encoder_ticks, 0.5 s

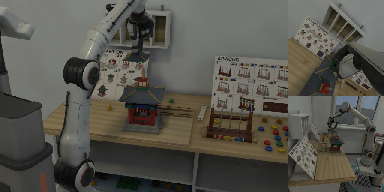R joints -1 7 56 -17 96 -47, 612 79 367, 3 1 -100, 93 36 3, 25, tips 21 45 177, 34 91 179, 9 91 178, -14 60 80, -31 59 72. Torso joints 185. Base. Camera -636 -694 751, 79 46 -39, 51 -86 1
2036,2124,2686,1859,3144,1510,25,21,45,177,34,91,179,9,91,178,-14,60,80,-31,59,72,185,0,0,2048

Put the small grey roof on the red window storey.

2154,2037,2779,1919,3184,1372,10,24,64,171,32,79,175,8,81,174,-14,60,79,-30,59,72,185,0,0,2048
